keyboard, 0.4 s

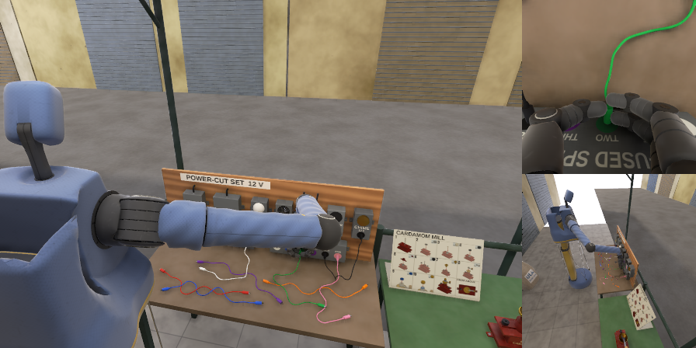R 190 1148 1296, 4 99 13, -97 0 26, 1, tips 0 -15 159, 15 5 160, -15 13 161. Base. Camera 1197, -1 46 89, 100 1 0

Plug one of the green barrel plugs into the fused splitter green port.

> d2 w8 x1
